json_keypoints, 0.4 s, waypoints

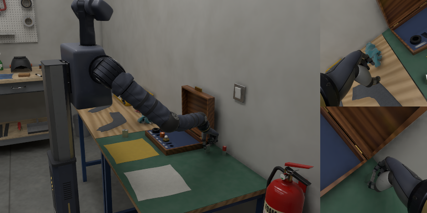R 664 -147 862, 0 0 -100, 96 27 0, 19, tips 14 23 125, 15 71 126, 7 44 74, -10 40 66, -21 39 60. L 410 400 1007, 0 0 -100, -100 0 0, 26, tips 15 -19 124, 15 -75 125, 6 -44 74, -10 -40 66, -21 -39 60. Camera -332 -1385 1607, 46 83 -31, 88 -48 1
{"right": {"points": [663.4, -146.8, 982.4, 645.1, -152.6, 862.4, 682.8, -142.0, 862.5], "thumb": [14.5, 23.2, 124.8], "index": [14.7, 70.6, 125.7], "middle": [6.7, 44.0, 74.4], "ring": [-9.8, 40.0, 65.7], "little": [-21.5, 38.7, 59.8]}, "left": {"points": [410.2, 400.9, 1126.9, 387.2, 400.5, 1006.9, 432.9, 400.4, 1006.9], "thumb": [14.7, -18.9, 124.0], "index": [15.3, -75.4, 125.1], "middle": [6.4, -43.6, 74.4], "ring": [-9.7, -40.2, 66.5], "little": [-21.4, -38.9, 60.0]}}

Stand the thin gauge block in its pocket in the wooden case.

{"right": {"points": [663.4, -146.5, 991.9, 653.3, -150.0, 871.9, 674.6, -144.0, 871.9], "thumb": [16.9, 43.7, 118.8], "index": [17.8, 50.3, 119.4], "middle": [6.7, 44.1, 69.2], "ring": [-9.8, 40.0, 60.5], "little": [-20.5, 40.1, 55.8]}, "left": {"points": [410.3, 400.9, 1126.9, 387.5, 400.4, 1006.9, 432.9, 400.3, 1006.8], "thumb": [14.8, -19.5, 124.0], "index": [15.1, -76.0, 125.1], "middle": [6.3, -43.9, 73.6], "ring": [-10.1, -40.2, 65.8], "little": [-21.4, -39.3, 59.8]}}
